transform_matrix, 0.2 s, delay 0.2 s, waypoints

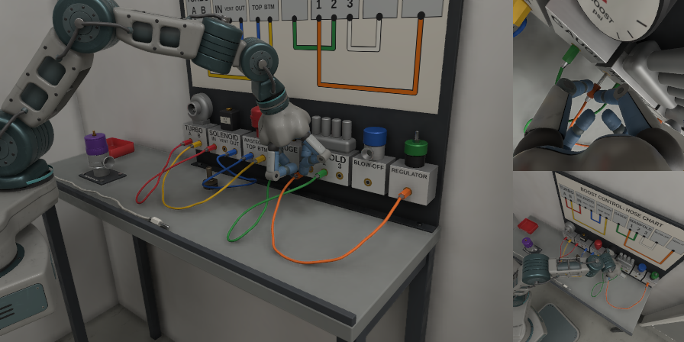R 656 -161 96, 38 -6 -92, 9 -99 10, 27, tips 0 -25 162, 2 0 152, 0 20 124, -21 0 124. Base. Camera 61 -771 431, 57 74 -36, 78 -63 -5
matrix: 0.922 0.093 0.377 0.656 0.125 -0.990 -0.062 -0.161 0.367 0.104 -0.924 0.096; gripper: 0.027; thumb: 0.000 -0.025 0.162; index: 0.002 0.000 0.152; middle: 0.000 0.020 0.124; ring: -0.021 0.000 0.124
base: 0.000 0.000 0.000

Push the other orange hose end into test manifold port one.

matrix: 0.921 0.093 0.378 0.661 0.125 -0.990 -0.062 -0.159 0.368 0.104 -0.924 0.096; gripper: 0.013; thumb: 0.000 -0.015 0.158; index: 0.001 0.000 0.152; middle: 0.000 0.021 0.125; ring: -0.020 0.000 0.124
